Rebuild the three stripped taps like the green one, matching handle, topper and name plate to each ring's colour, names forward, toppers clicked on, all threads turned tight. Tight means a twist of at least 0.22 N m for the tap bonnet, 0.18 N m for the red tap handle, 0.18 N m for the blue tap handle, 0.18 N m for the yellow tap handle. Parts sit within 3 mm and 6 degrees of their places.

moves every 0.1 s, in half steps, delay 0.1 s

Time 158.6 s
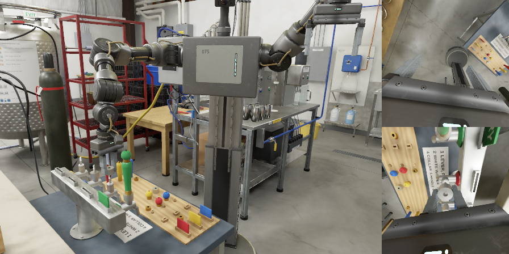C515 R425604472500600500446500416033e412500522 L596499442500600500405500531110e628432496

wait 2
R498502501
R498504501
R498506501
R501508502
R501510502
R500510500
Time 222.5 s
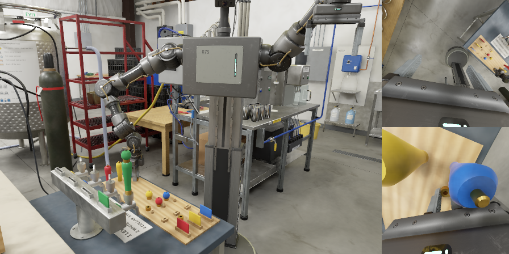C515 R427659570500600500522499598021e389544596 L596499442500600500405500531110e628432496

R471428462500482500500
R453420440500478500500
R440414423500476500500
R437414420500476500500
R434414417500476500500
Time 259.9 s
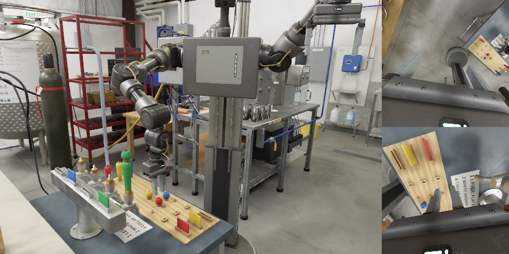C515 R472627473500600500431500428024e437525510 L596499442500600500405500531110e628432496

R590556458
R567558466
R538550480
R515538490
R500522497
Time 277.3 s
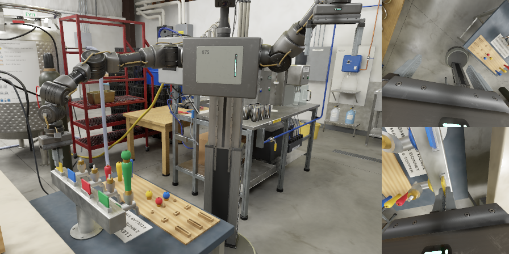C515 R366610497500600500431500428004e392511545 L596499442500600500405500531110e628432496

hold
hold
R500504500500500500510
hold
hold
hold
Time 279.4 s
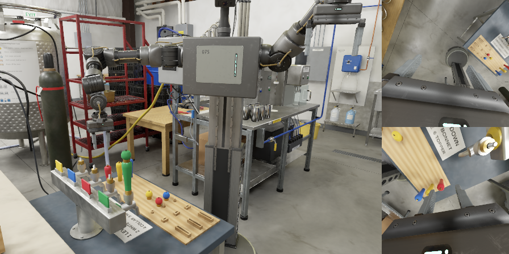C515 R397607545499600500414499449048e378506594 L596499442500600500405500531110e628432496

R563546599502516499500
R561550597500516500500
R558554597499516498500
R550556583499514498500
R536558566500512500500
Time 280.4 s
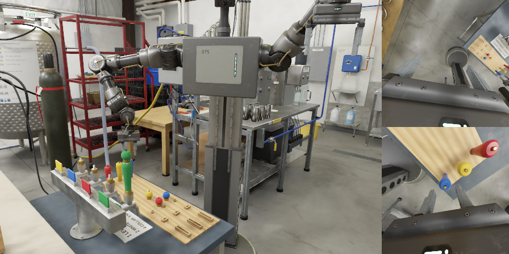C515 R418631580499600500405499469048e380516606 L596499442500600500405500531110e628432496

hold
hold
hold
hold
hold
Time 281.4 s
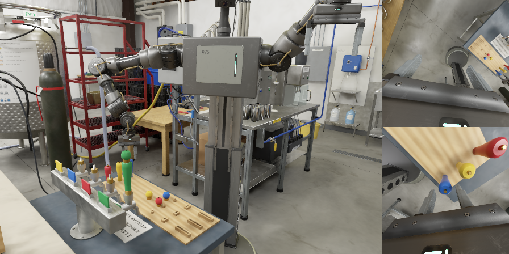C515 R418637580499600500405499469048e380520602 L596499443500600500405500531110e628432496

R500526500
hold
R500502500
R500500500
R500500500500500500460
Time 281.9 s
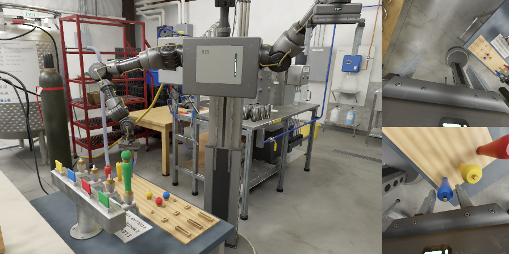C515 R418643580499600500405499468048e381524601 L596499442500600500405500531110e628432496

R500500500500500500460
R500500500500500500460
R500500500500500500490
R500500500500500500490
R500500500500500500490
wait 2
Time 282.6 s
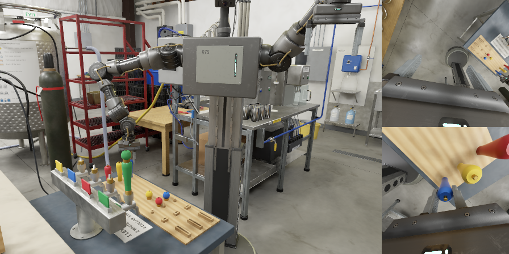C515 R418643580499600500405499468033e381524601 L596499442500600500405500531110e628432496

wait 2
R500476500
R502448499500496500500
R499416493500482500500
R497394484502468499500
R495384465502458499500
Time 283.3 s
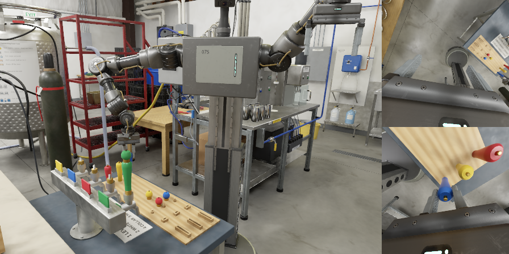C515 R417631579500600500408499461033e380518605 L596499442500600500405500531110e628432496

R491388445500454500500
R486400423500454500500
R484412407501456502500
R482428393501458502500
R482438386501462502500e492486408
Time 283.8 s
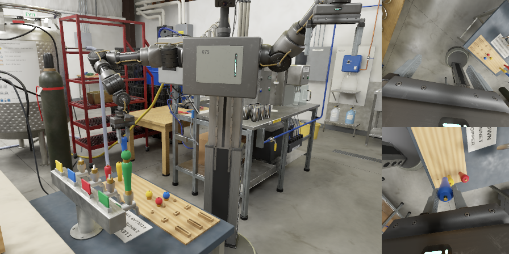C515 R414603559500600500433500426033e379508601 L596499442500600500405500531110e628432496

R481444381502466499500e497480404
R481446381500466500500e501468403
R481450381500464500500e506456400
R479454380498462501500e516442399
R478458378498462501500e523442399
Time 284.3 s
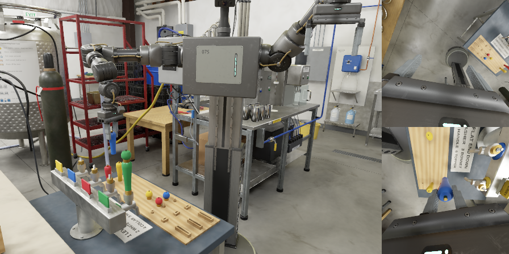C515 R409590529500600500459500409033e380499576 L596499442500600500405500531110e628432496

R477462377498458501500
R477466377500456500500
R478476381500454500500e538466407
R482492401498458501500e540472416
R486508429498466501500
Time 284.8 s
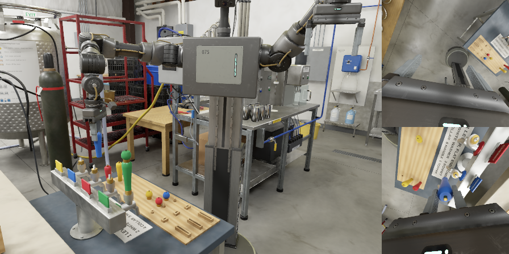C515 R404583501500600500493500400033e387491556 L596499442500600500405500531110e628432496

R494520461498478501500
R497524487498490501500
R497516500498496501500
hold
hold
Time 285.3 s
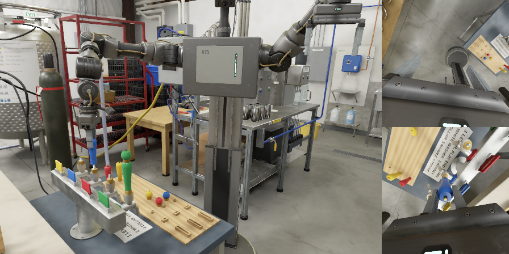C515 R403587493499600500507500400033e391491547 L596499442500600500405500531110e628432496

hold
hold
R502500499
R502502499
R502506499
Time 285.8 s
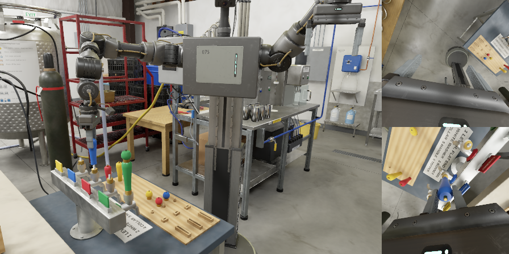C515 R403587493499600500507500400033e391491547 L596499442500600500405500531110e628432496

R502508499
R502508499
R500508500
R500508503
R500508503
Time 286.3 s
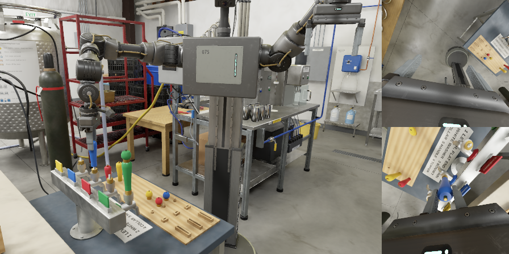C515 R403589493499600500507500400033e391493546 L596499442500600500405500531110e628432496

R500508503
R501510502
R501508502502500499500
hold
R501500502500500500500
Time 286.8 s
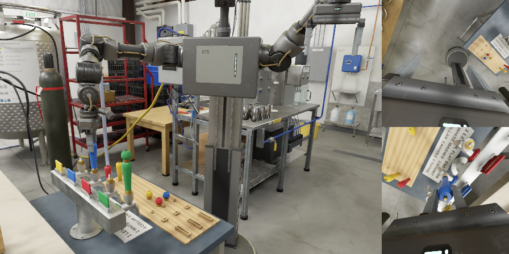C515 R403591493500600500507500400033e391494546 L596499442500600500405500531110e628432496

hold
hold
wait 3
R501500502502548499500
R501500502502596499500
R501500502500620500500
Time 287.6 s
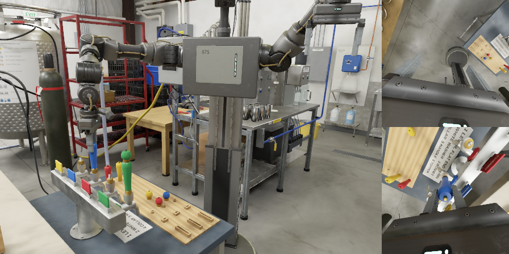C515 R403591493500600500486500401033e391495547 L596499442500600500405500531110e628432496

R501500502500622500500
R501500502500624500500
R503500500500622500500e500504500 Le501500502
R503500500499624498500e500494500
R503500500500622500500 Le500500500
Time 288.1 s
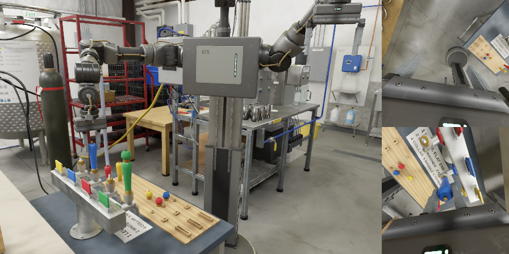C515 R403591493499600500406499466033e390498548 L596499442500600500405500531110e628432496

R503500500502624499500e502500499
R501500502499622498500
R502500499499624498500e497500503
R502500499500624500500e500496497
R502500499500622500500
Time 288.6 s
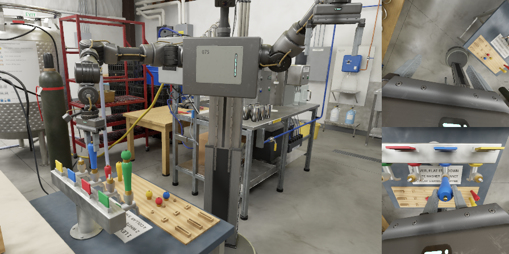C515 R403591493500600500427500569033e391498547 L596499442500600500405500531110e628432496

R502500499500622500500e500500503 Le499502498
R500500500499624498500e498496504
R500500500500622500500
R500500500500624500500e498500501
R500500500500622500500
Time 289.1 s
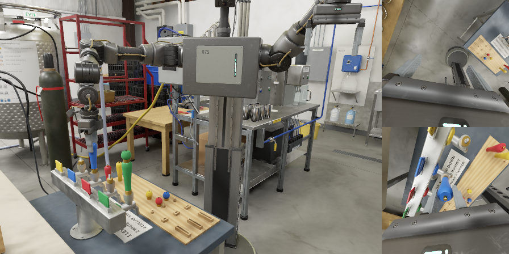C515 R403591493500600500516500599033e391499547 L596499442500600500405500531110e628432496

R500500500500622500500e498500501
R500500500500622500500e500496500
R501500502500622500500
R501500502500622500500e501500502
R500500500500624500500e502498499
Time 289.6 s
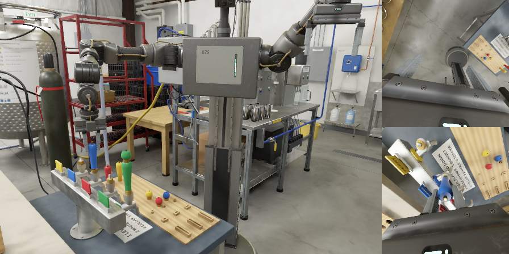C515 R403591493500600500595500532033e390499548 L596499442500600500405500531110e628433496

R501500502500622500500
R501500502500624500500e498512504
R501500502500616500500
R501500502500576500500
hold
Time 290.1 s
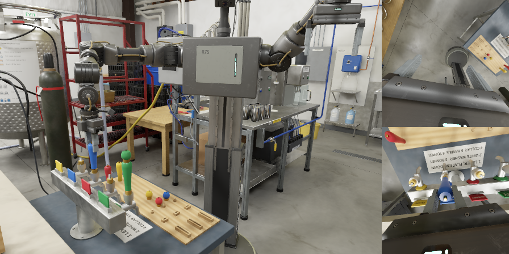C515 R403591493500600500568500427033e390501548 L596499442500600500405500531110e628432496

hold
hold
R501500502500500500510
hold
hold
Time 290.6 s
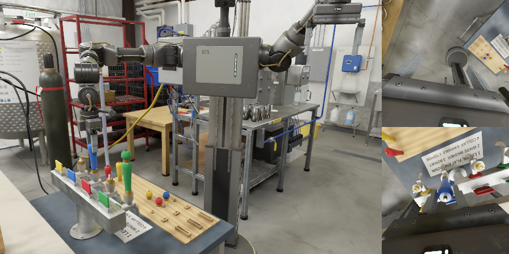C515 R403591493500600500563500423043e390501548 L596499442500600500405500531110e628432496

hold
R499500498500474500500
R499500498500426500500
R500500500500390500500e505484496
R503498500500376500500
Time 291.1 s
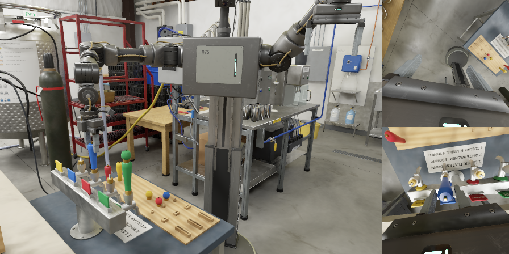C515 R403591493500600500585500448043e390501548 L596499442500600500405500531110e628432496

R501498502500374500500
R500500500500374500500e505480493
R500500500500376500500
R500498500500374500500
R500498500500374500500e506480492
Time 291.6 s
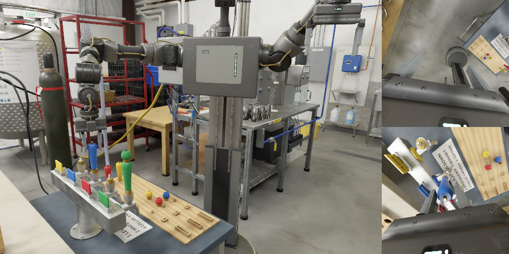C515 R403591493501600500578500562043e391495547 L596499442500600500405500531110e628432496

R500500500500374500500
R500500500498376501500
R501500502498374501500
R500500500500374500500
R500500500501372502500e502502496
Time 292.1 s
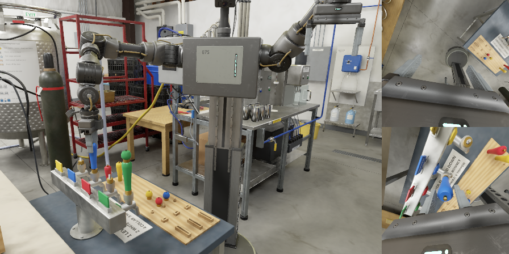C515 R403591493500600500489500599043e392492546 L596499442500600500405500531110e628432496

R500500500500376500500
R498500501500374500500e498502501
R498500501500374500500e500502500
R501500502500374500500
R500500500500376500500e500502500
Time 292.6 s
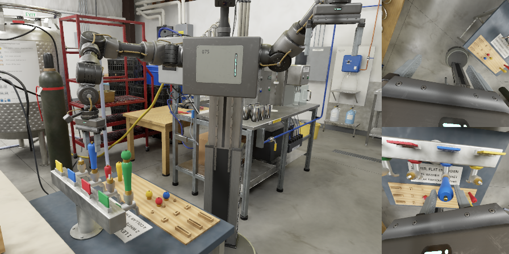C515 R403591493500600501406500533043e392492545 L596499442500600500405500531110e628432496

R500498500500374500500
R498500501500376500500e495504507
R500498500499376498500
R500500500500400500460
R502500499500448500460
